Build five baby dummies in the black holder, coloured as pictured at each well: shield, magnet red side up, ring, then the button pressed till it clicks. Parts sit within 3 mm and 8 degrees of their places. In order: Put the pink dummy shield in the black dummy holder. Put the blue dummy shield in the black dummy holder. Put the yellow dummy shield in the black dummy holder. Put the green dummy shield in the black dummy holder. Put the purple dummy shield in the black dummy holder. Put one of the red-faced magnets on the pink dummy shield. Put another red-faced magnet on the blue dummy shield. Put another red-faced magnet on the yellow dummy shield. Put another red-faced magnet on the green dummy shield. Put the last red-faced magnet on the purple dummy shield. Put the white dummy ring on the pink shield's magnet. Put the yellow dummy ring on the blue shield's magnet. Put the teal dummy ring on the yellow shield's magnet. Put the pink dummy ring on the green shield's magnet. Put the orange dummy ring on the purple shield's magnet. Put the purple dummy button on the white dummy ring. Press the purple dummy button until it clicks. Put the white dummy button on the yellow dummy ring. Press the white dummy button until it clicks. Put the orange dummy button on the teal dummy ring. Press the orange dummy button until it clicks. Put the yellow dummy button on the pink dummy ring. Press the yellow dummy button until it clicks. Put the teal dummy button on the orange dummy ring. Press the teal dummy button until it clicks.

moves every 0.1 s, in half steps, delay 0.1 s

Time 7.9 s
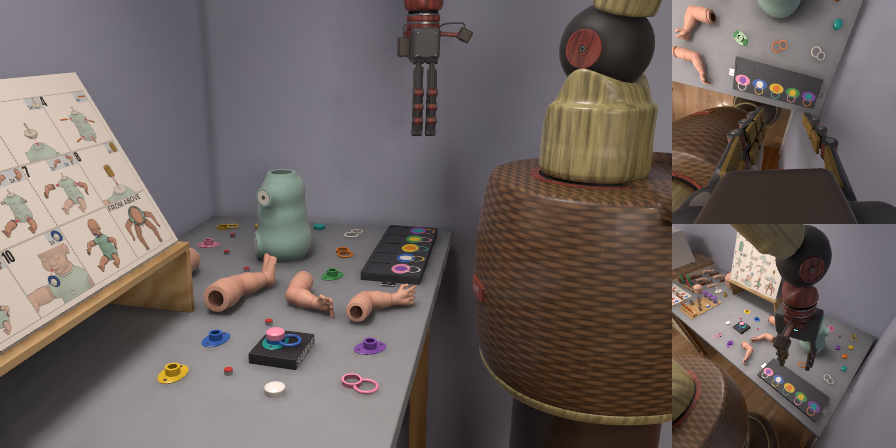C517 R538543562500600500497500600060e586405501

Re506516492
Re506514492
Re505514494
Re505514494
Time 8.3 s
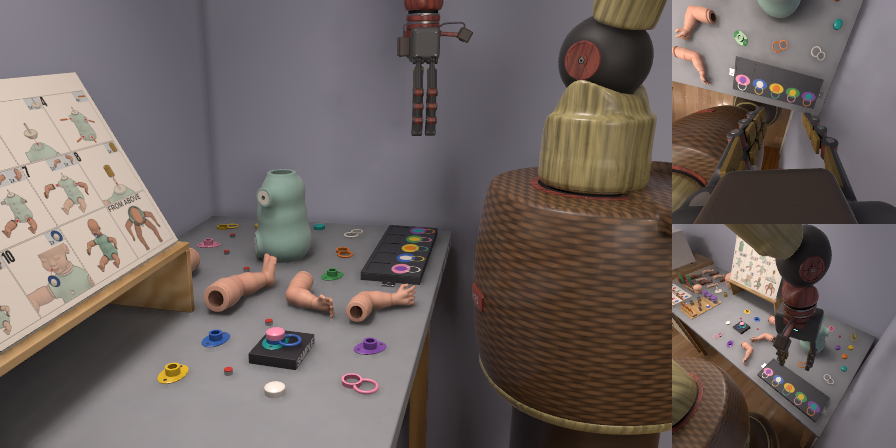C517 R538543562500600500497500600060e588408498

Re505514494
Re505512494
Re504512495
Re504512495
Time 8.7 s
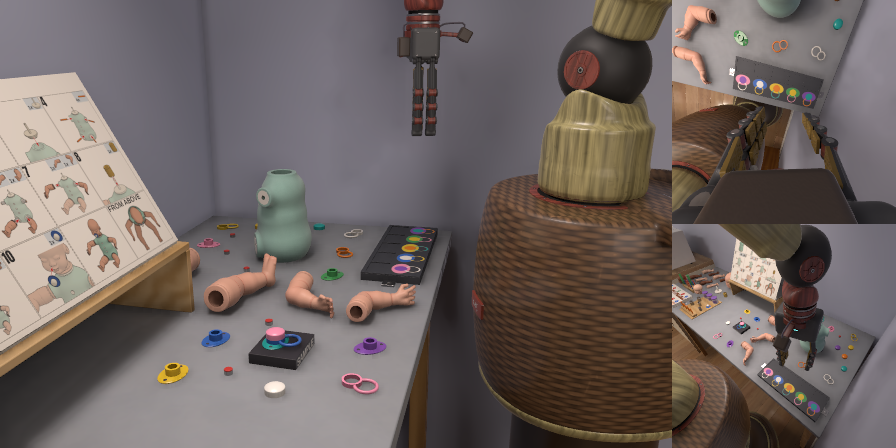C517 R538543562500600500497500600060e590411497

Re504512495
Re504512495
Re504512495
Re504512495
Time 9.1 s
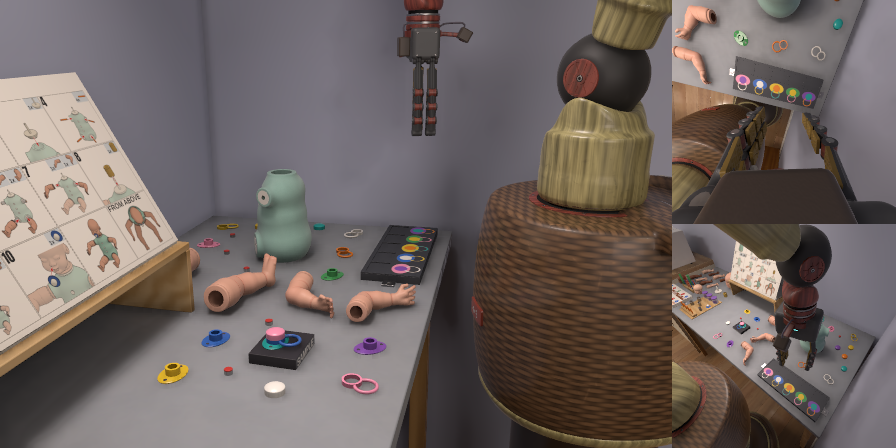C517 R538543562500600500497500600060e591413495

Re504510495
Re504510497
Re504510497
Re504510497
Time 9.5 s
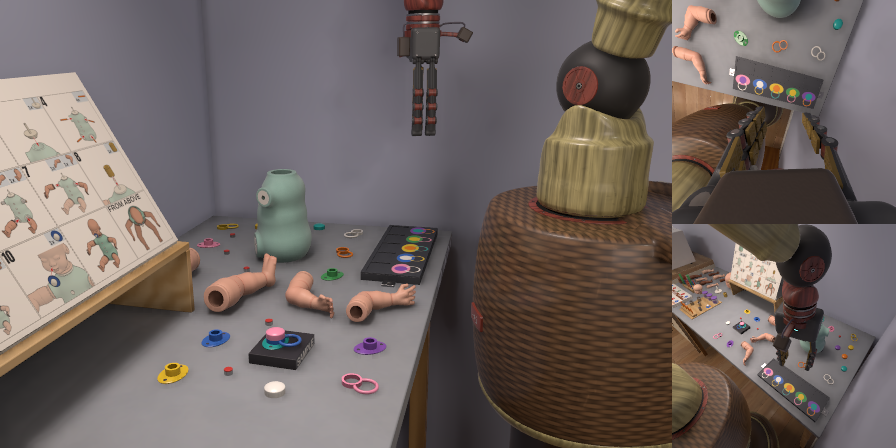C517 R538543562500600500497500600060e592416494

Re504508497
Re503508499
Re503508499
Re503508499
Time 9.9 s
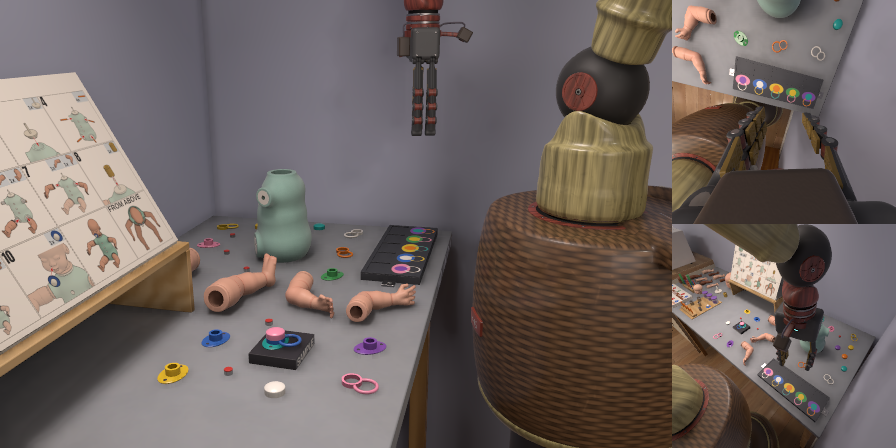C517 R538543562500600500497500600060e592417493

Re503508499
R501500498e503508499
Re503508499
Re503508499
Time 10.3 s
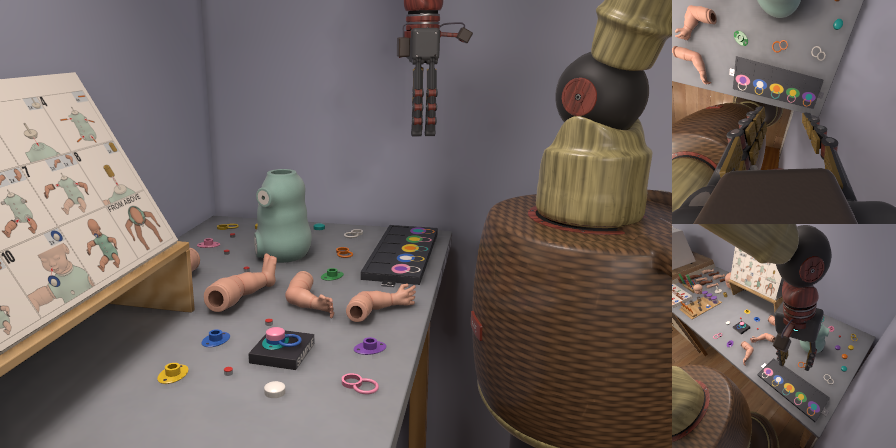C517 R538543562500600500497500600060e593419492

Re504508497
Re504508497
Re503506499
Re500504500
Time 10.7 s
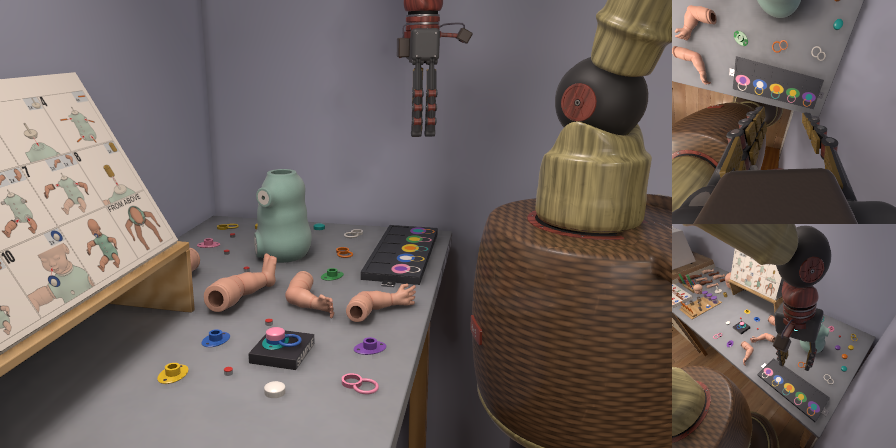C517 R538543562500600500497500600060e594421492

hold
R502498501500500500480e504512495
R497498501
R491498500
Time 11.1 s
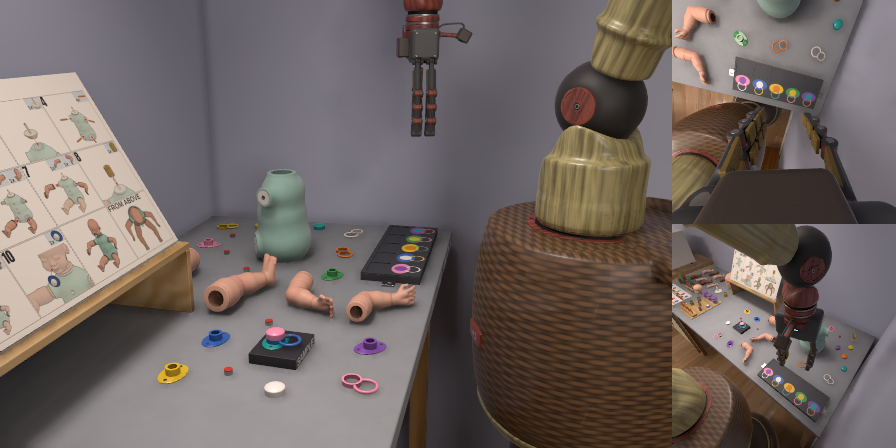C517 R538543562500600500497500600060e594422491

R470494503500498500500
R446498507500496500500
R421498511499496502500
R407498513499494502500
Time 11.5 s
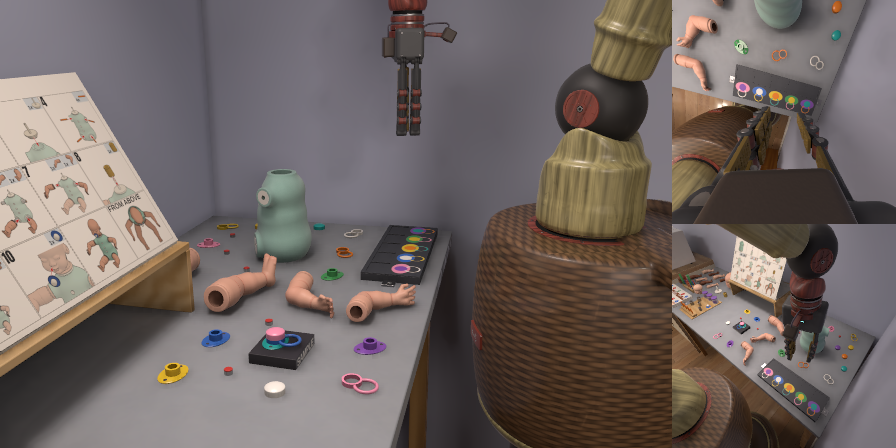C517 R529543564501600500495500600039e591423495

R400498514501494503500
R398498513501494503500
R399496511501494503500
R399496511501494503500
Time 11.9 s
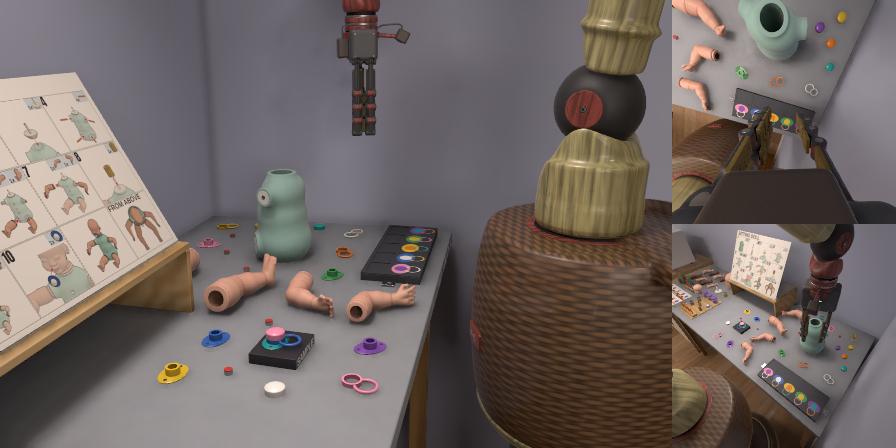C517 R510543566501600500492500600040e578425505

R398496513501496503500
R398496513499496502500
R398496513499494502500
R398498513501494503500
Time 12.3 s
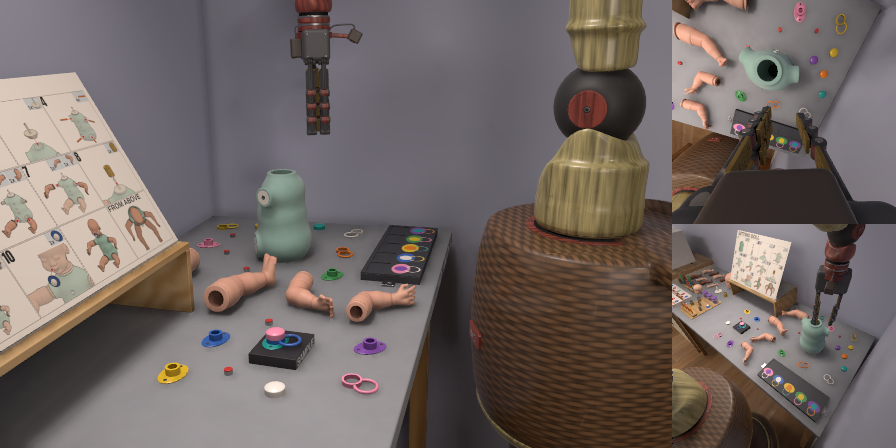C517 R484543570501600499487501599040e563430513

R398500513501494503500
R399506511501494503500
R404524511501494503500
R408544511501494503500
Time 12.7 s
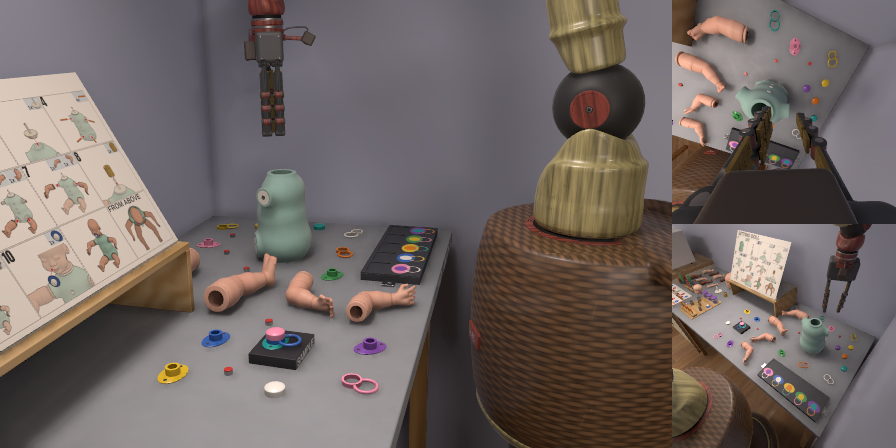C517 R464544573501600500483501599040e547437520

R414558512501496503500
R420564510501496503500
R421566511501496503500
R424568510501496503500
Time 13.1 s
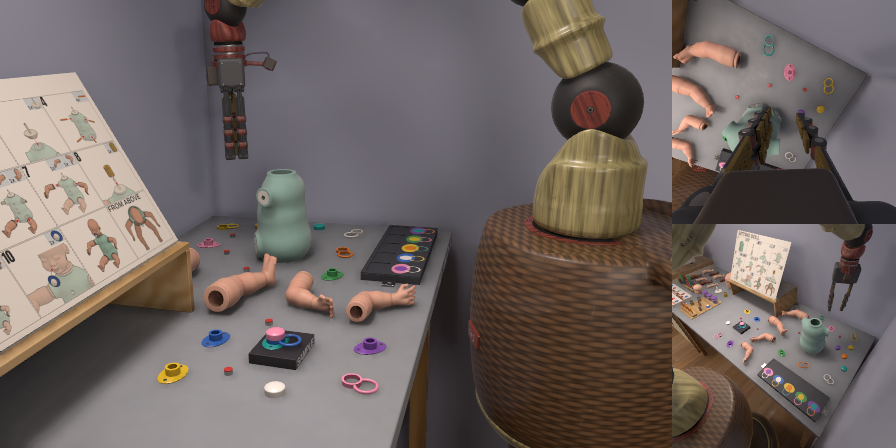C517 R442558576501600499479501598040e530450526

R429574508501496503500
R438578508501496503500
R459582507
R479582503
